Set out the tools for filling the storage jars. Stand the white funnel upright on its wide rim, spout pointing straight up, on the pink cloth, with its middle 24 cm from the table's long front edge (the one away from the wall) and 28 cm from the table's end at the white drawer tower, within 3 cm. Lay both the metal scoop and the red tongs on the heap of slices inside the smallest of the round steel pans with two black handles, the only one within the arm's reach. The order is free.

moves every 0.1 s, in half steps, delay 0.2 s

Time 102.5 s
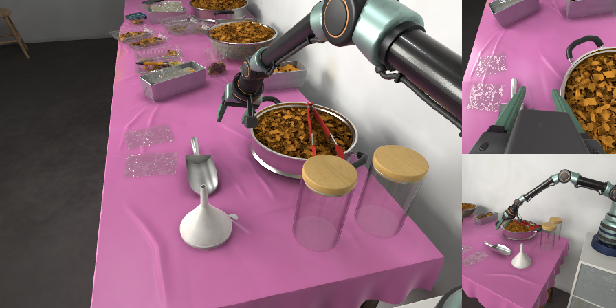C537 R499616443478581555598518512055

R442542495508496509500
R470538491
R489524494
hold
R498500500
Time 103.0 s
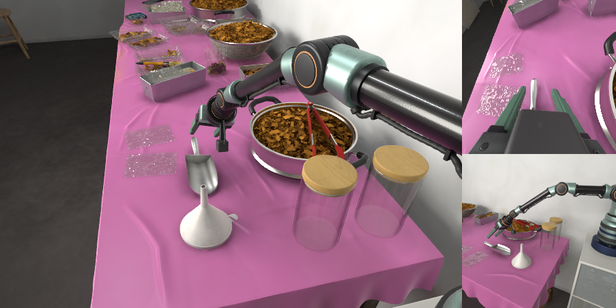C537 R483625442470575560595524517055

hold
hold
R491508496502498502500
R480520493
R478536490502496502500
R482546489
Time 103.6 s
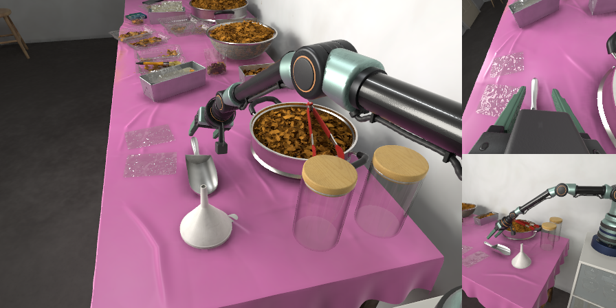C537 R482626441469574560595525518055

R486544490504498501500
R490536492507498503500
R495522495502498500500
R497512496495500497460
R497506496496500499460
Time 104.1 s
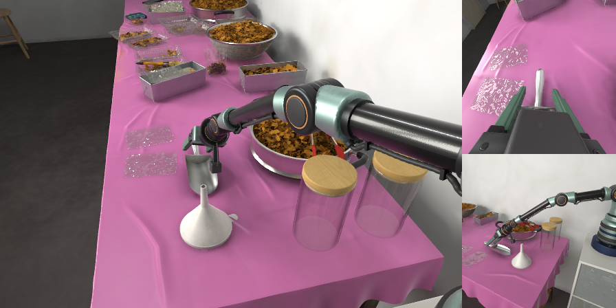C537 R478637439467571562594526521055

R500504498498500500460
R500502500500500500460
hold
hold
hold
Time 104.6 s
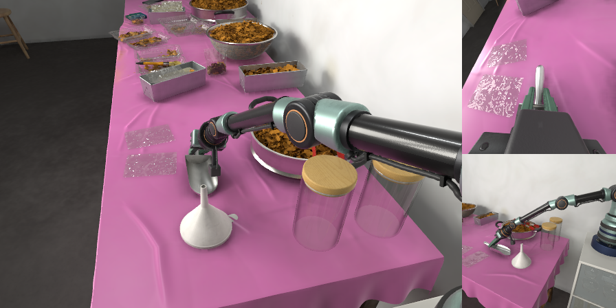C537 R477639438467573560594525521018

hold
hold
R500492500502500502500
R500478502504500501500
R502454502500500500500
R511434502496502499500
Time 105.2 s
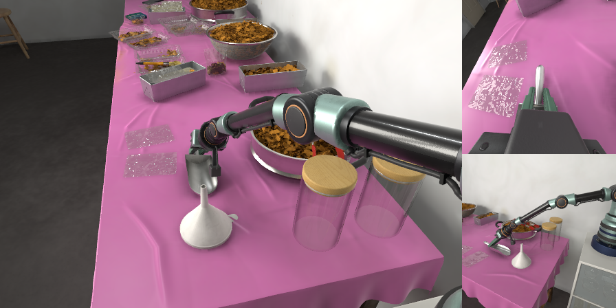C537 R477638438467572561594526521017

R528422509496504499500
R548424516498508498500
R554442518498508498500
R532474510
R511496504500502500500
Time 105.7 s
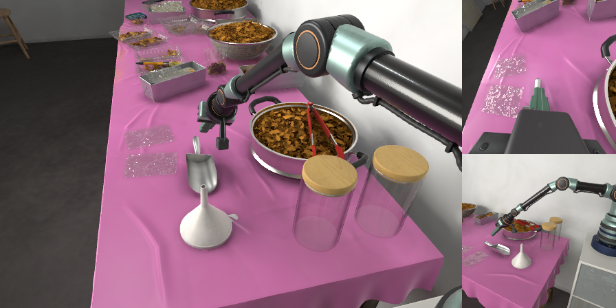C537 R485619441470573561595525517000

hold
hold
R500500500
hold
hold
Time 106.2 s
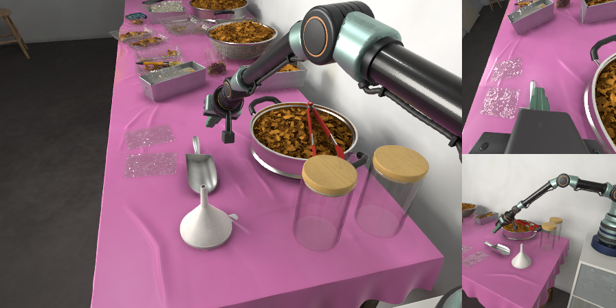C537 R487618441471574561596525515000

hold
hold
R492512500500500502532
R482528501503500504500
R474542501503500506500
